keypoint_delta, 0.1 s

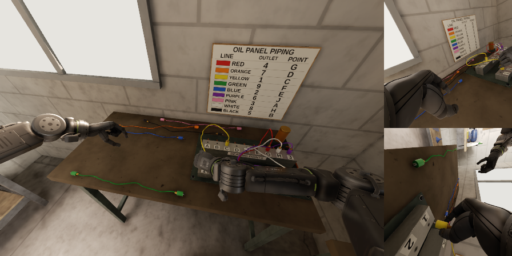R 52 486 333, 20 72 67, -95 -3 32, 5, tips 13 27 104, 14 50 106, 6 37 53, -9 36 47, -18 35 43. L -272 395 367, 47 88 -2, -46 23 -86, 17, tips 13 -19 105, 13 -60 105, 5 -36 62, -8 -34 55, -18 -33 50. Base. Head 0 42. Camera 571, 0 67 74, 100 0 0

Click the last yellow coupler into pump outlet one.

R500504500497497505506497502t501511497i501489496m500500501r499500500l500500500 L500500500t499500500i500500500m500499499r500500499l500500500 B500500500
